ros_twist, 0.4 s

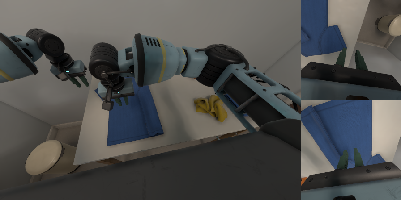R 456 51 923, 9 0 -100, 0 100 0, 19. L 613 249 917, 8 0 -100, 0 100 0, 28. Base. Head -11 54. Camera 192 -15 1282, 57 -12 -81, -20 -98 0

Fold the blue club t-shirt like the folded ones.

right_twist: {linear: {x: -0.169, y: 0.062, z: -0.031}, angular: {x: 0.00, y: 0.09, z: 0.00}}
right_gripper: {position: 0.024}
left_twist: {linear: {x: 0.032, y: -0.042, z: -0.047}, angular: {x: -0.02, y: 0.03, z: 0.00}}
left_gripper: {position: 0.028}
cmd_vel: {linear: {x: 0.000, y: 0.000}, angular: {z: 0.000}}
head: {pan: 0.00, tilt: 0.00}
